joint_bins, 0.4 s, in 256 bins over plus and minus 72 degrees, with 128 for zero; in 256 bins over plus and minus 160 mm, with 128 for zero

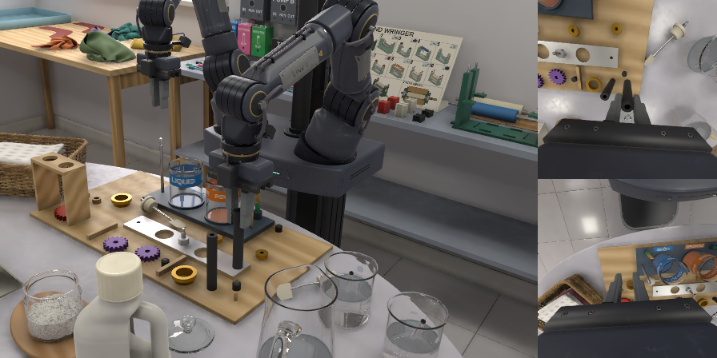R joints -9 1 4 121 -22 64 24, 326 -202 971, 0 0 -100, 0 100 0, 19. L joints 2 43 0 68 -22 69 5, 585 266 905, 0 0 -100, 1 100 0, 19. Torso joints 461. Base. Camera 1292 822 1385, -75 -52 -41, -59 81 5

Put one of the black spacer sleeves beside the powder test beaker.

128 128 128 128 128 128 128 43 117 107 129 145 129 137 138 1 128 128 128 128
